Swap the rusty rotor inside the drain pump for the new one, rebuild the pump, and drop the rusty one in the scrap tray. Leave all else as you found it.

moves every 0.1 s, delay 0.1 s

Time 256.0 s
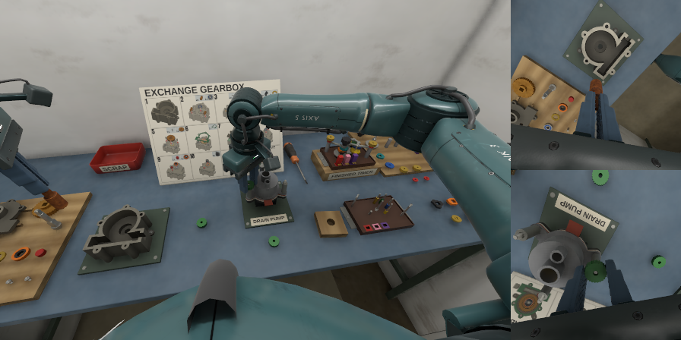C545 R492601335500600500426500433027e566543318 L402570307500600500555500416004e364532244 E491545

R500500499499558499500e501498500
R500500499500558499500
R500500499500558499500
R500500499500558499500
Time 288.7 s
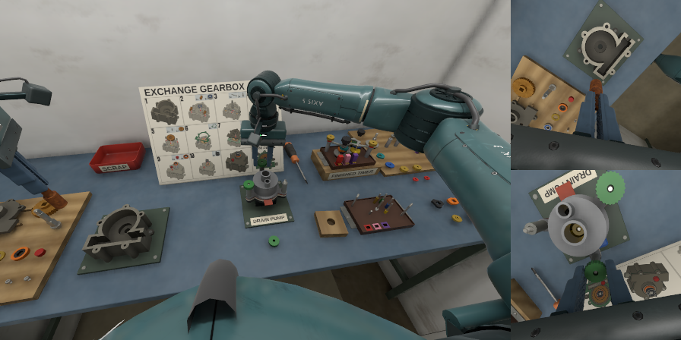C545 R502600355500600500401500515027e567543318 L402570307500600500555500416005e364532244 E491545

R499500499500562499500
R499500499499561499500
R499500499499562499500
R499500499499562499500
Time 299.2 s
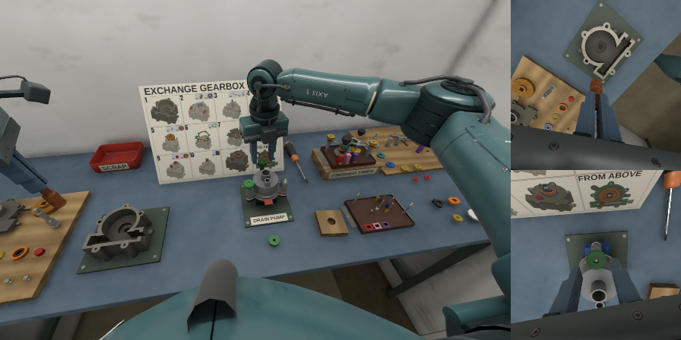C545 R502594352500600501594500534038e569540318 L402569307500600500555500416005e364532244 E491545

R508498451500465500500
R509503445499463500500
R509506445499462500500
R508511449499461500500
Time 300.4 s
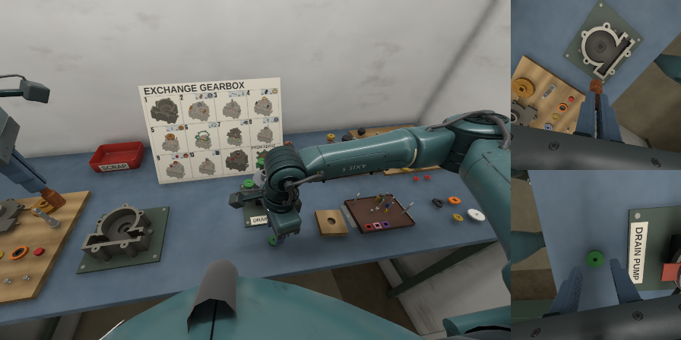C545 R508616309500600500466500594038e583550312 L402569307500600500555500416005e364532244 E491545

R500506500
hold
R500500500
R500501500
R500506500499501500500
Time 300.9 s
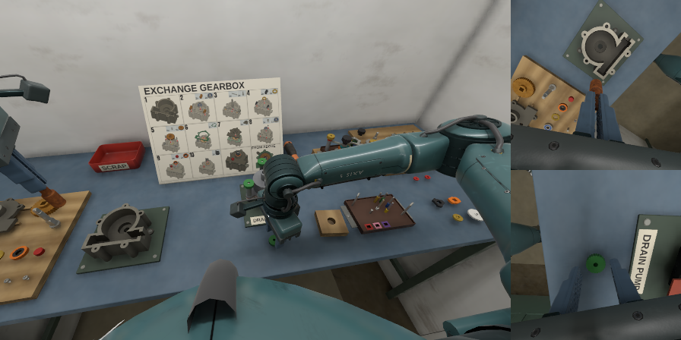C545 R508619309500600500460500592038e583552312 L402569307500600500555500416005e364532244 E491545

R500512500
R500514500500501500500
R500512499
R500507500
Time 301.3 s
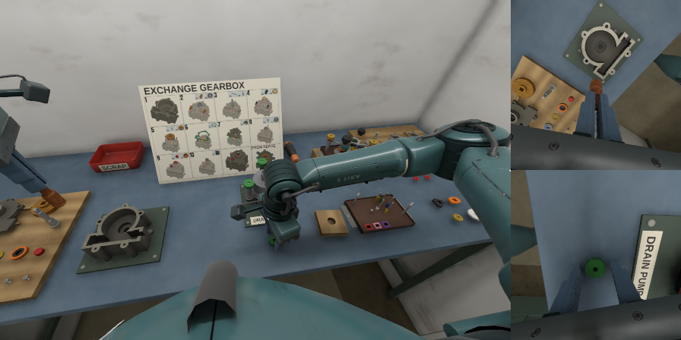C545 R508623309500600500461500592038e582554312 L402569307500600500555500416005e364532244 E491545

hold
hold
R500500500500500500462
hold
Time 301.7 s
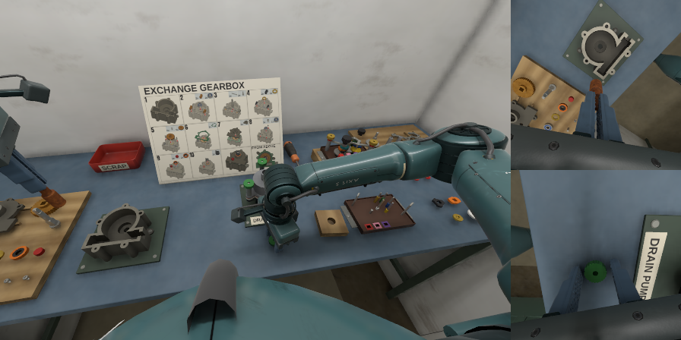C545 R508625309500600500461500592038e582555312 L402569307500600500555500416005e364532244 E491545

hold
hold
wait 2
R500497500
R500493500500499500500
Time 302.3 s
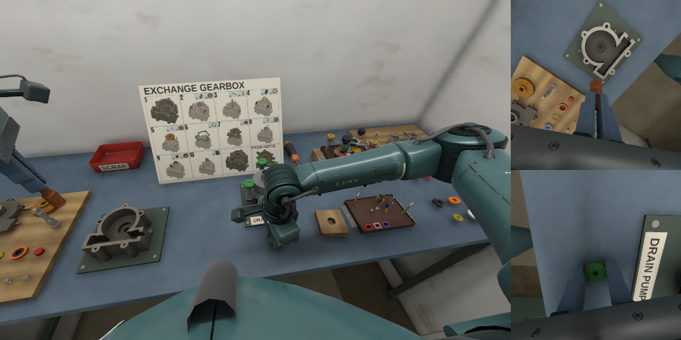C545 R508625309500600500461500592027e582555312 L402569307500600500555500416005e364532244 E491545

R500486501500491500500
R500479502500481500500
R501471506500470500500
R503466510499464501500e504473501
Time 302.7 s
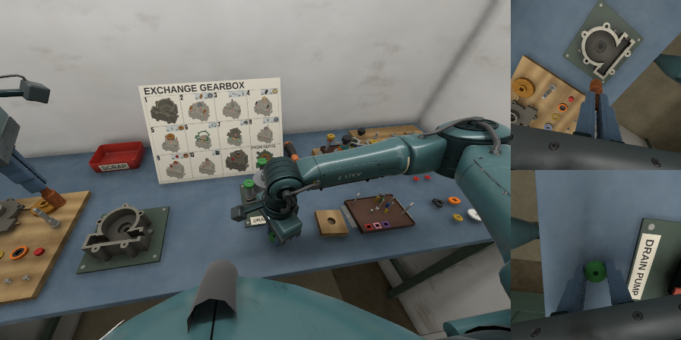C545 R508620309500600500449500586027e583552312 L402569307500600500555500416005e364532244 E491545

R504466515499461501500e507475499
R505469519500460500500
R507473523500460500500
R508476528500460500500
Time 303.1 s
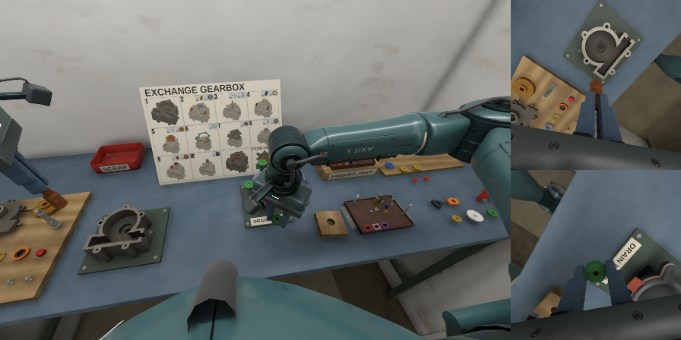C545 R510607315500600500412500548027e585544312 L402570307500600500555500416005e364532244 E491545

R509477532500460501500
R509480535500460501500
R510485536500460500500
R509490534501461500500
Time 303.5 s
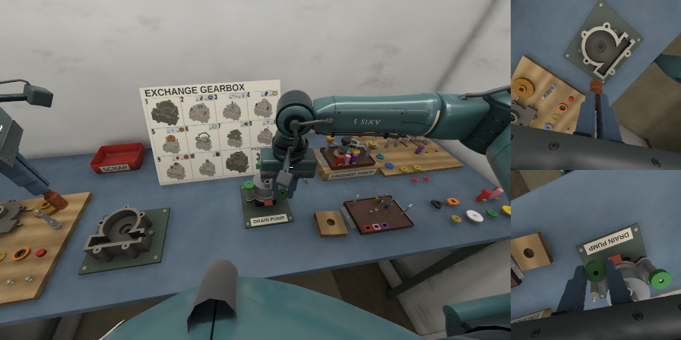C545 R514598327500600499400500493026e587539311 L402570307500600500555500416005e364532244 E491545

R506498524501467500500
R504505514500475500500
R502506505500486500500
hold
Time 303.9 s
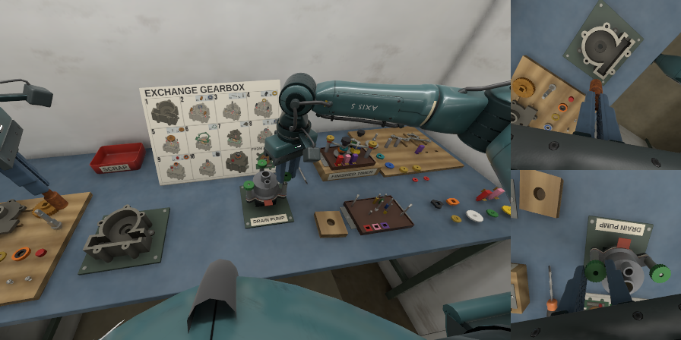C545 R517596338501600500414500449026e587539311 L402570307500600500555500416005e364532244 E491545

hold
R500501500
R500502500
R500504499
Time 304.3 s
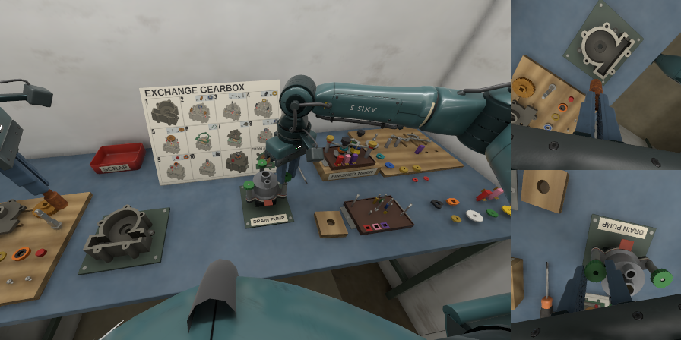C545 R517597338500600500417500445026e587540311 L402570307500600500555500416005e364532244 E491545

R500505499
R500506500
R500505500
R500506499
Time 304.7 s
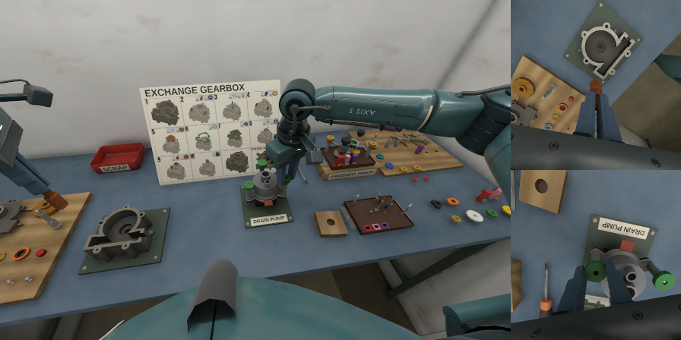C545 R517599338500600500417500445026e587540311 L402570307500600500555500416005e364532244 E491545

hold
hold
hold
R500500499500524500500
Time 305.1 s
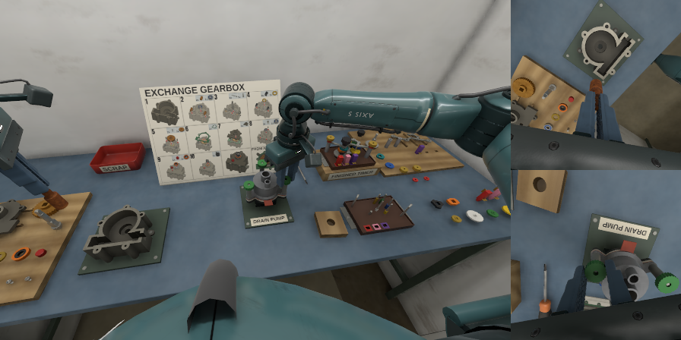C545 R517600338500600500417501445026e587541311 L402570307500600500555500416005e364532244 E491545

R500501499500549500500
R500501499500561500500
R500501499499563499500
R500501499499563499500
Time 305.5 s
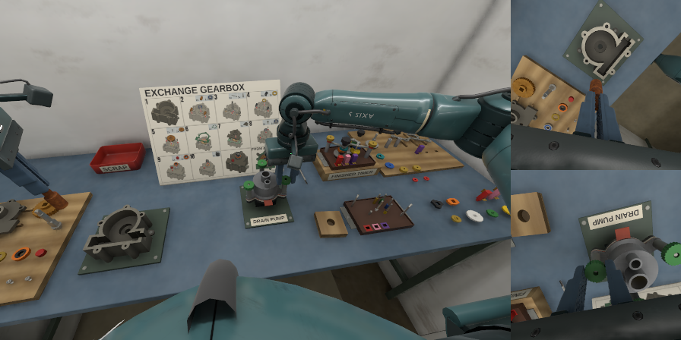C545 R517600338500600500400500496026e587542311 L402570307500600500555500416005e364532244 E491545

R500501499500562499500e501497500
R500501499500562499500
R500501499499562499500
R500501499499562499500
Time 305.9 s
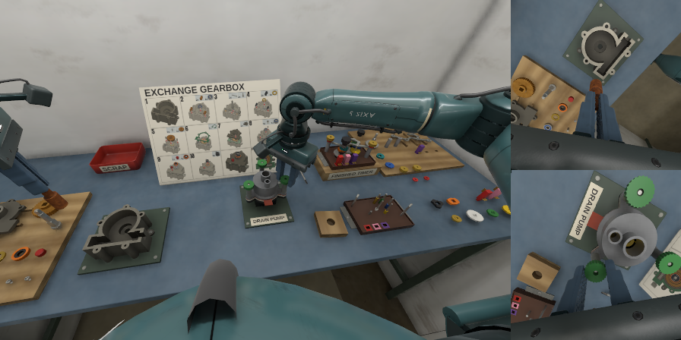C545 R517600338500600500434500575026e587541311 L402570307500600500555500416005e364532244 E491545

R500501499499562499500
R500501499499563499500
R500501499499563499500
R500501499499562499500
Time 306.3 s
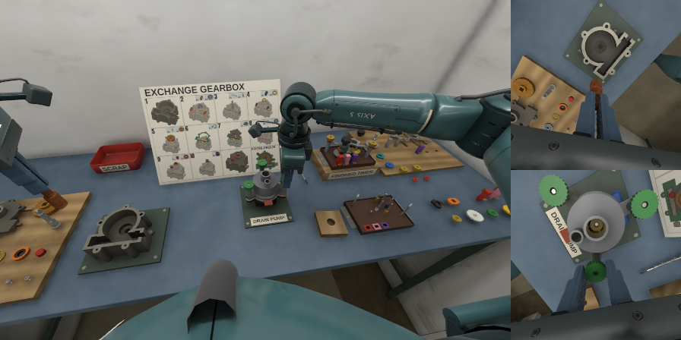C545 R517600338499600501517499599026e588542311 L402570307500600500555500416005e364532244 E491545

R500501499499562499500e498498501
R500501499499562500500
R500501499499562500500
R500501499499562500500
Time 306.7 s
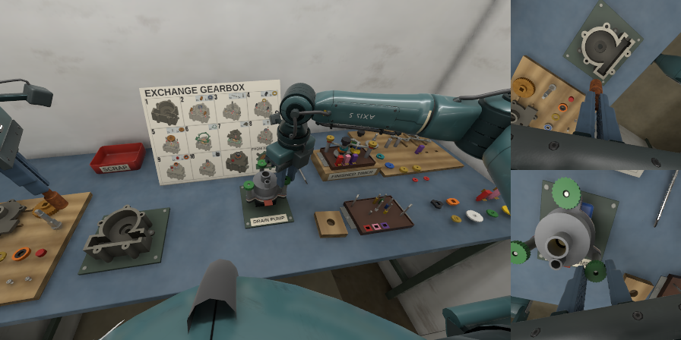C545 R517600338500600501587500549026e587542311 L402570307500600500555500416005e364532244 E491545

R500501499499562500500
R500501499499562500500
R500501499499563500500
R500501499499562500500e498498501
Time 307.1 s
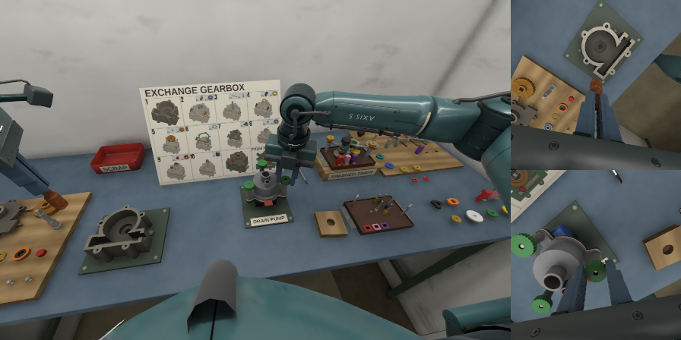C545 R517600338500600501593501464026e587543311 L402571307500600500555500416005e364532244 E491545

R500501499499562500500
R500501499499562500500
R500501499499559500500
R500501499499538500500
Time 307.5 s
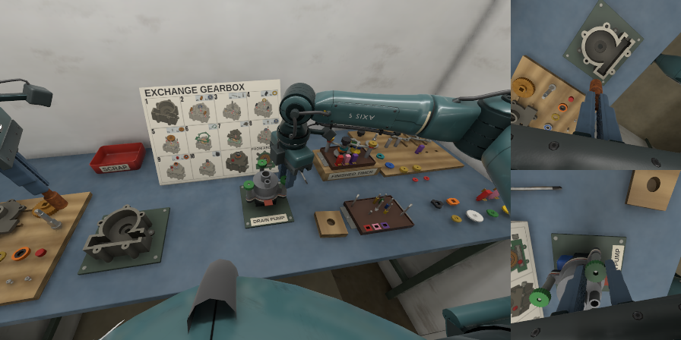C545 R517600338500600501531501405026e587543311 L402570307500600500555500416005e364532244 E491545

R500501499499515500500
hold
hold
R500500500500500500500
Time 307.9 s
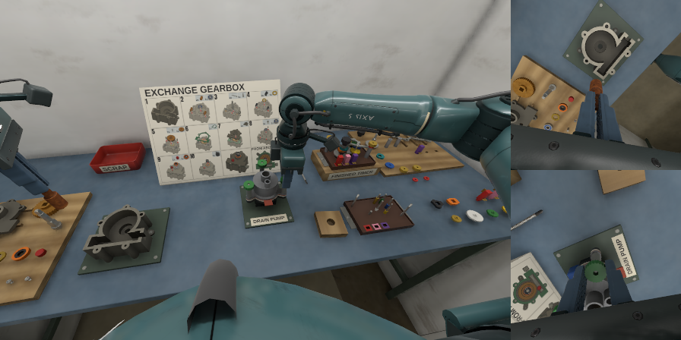C545 R517600338500600501497501400026e587543311 L402570307500600500555500416005e364532244 E491545

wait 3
R500500499499475500510
R500500499499450500509
R500501499499438500500
R500500500500439501500
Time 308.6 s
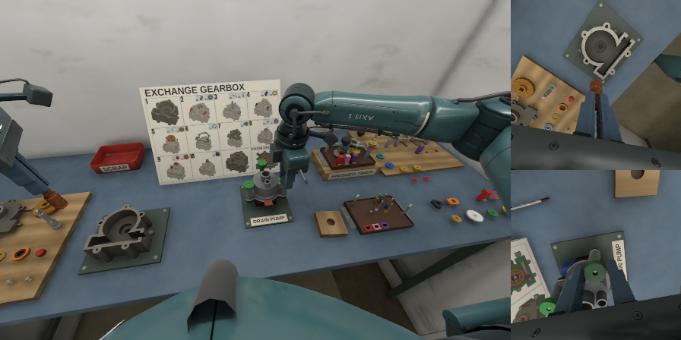C545 R517600338500600501530500405035e587543311 L402570307500600500555500416005e364532244 E491545

R500500500500438501500
R500499500500438501500e500497500
R500500500500438500500
R500500500500438501500
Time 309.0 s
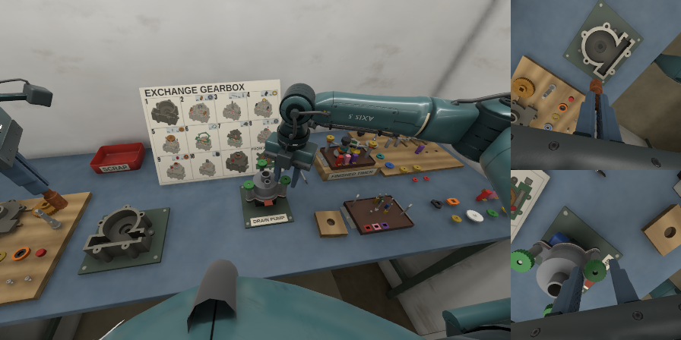C545 R517600338500600500593500463035e587543311 L402570307500600500555500416005e364532244 E491545

R500500500500438501500
R500499500500439501500
R500500500500438500500e501496500
R500500500500438501500
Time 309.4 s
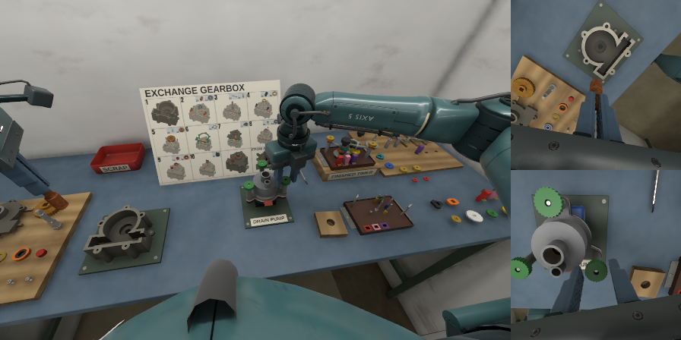C545 R517600338500600500588500548035e587543311 L402571307500600500555500416005e364532244 E491545

R500500500500438501500
R501500500500438501500
R500500500501438501500
R500500500500438501500
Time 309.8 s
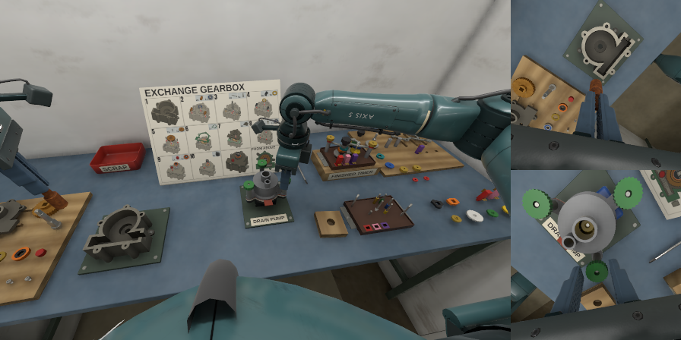C545 R517600338500600499518501598035e587542311 L402570307500600500555500416005e364532244 E491545

R500500500500438500500e498497501
R500500500500439500500
R500500500500439501500
R500500500500438501500
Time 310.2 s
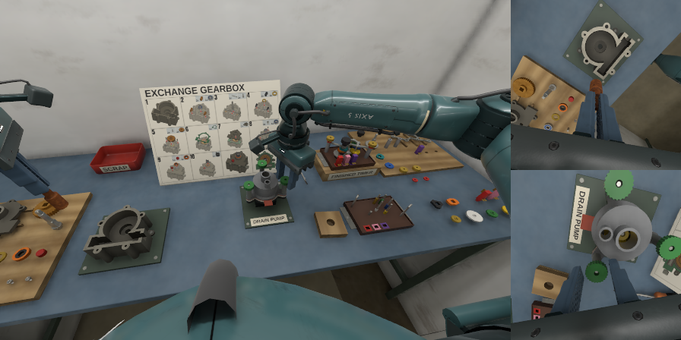C545 R517600338500600500436500577035e587542311 L402571307500600500555500416005e364532244 E491545

R500500500500438501500
R500500500500438501500
R500500500500438500500e501497500
R501499500500438500500
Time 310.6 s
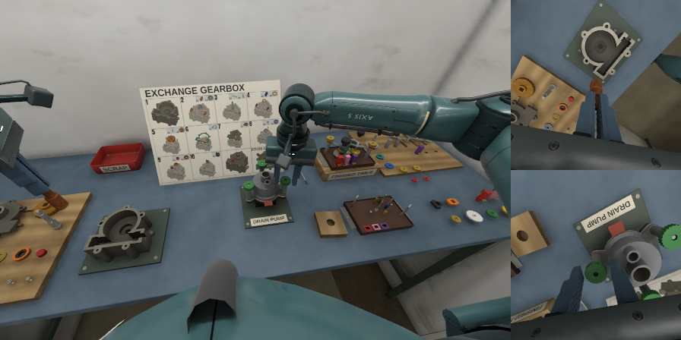C545 R517601338500600500400500499035e587543311 L402571307500600500555500416005e364532244 E491545

R500499500500438501500
R500499500500442501500
R500501500500462500500
R500501500500485500500
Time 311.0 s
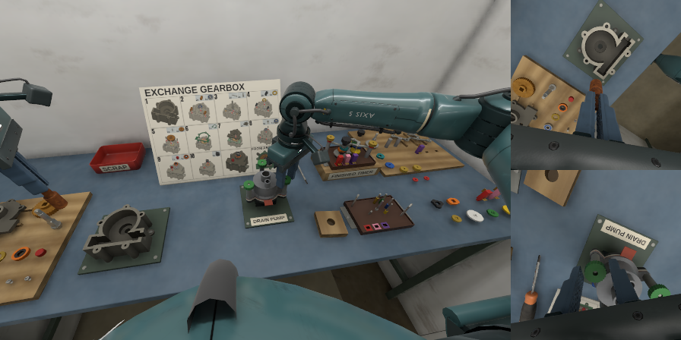C545 R517600338500600500436500423035e587542311 L402570307500600500555500416005e364532244 E491545

hold
hold
R500499500500525500465
R500500500500549499500e501496500
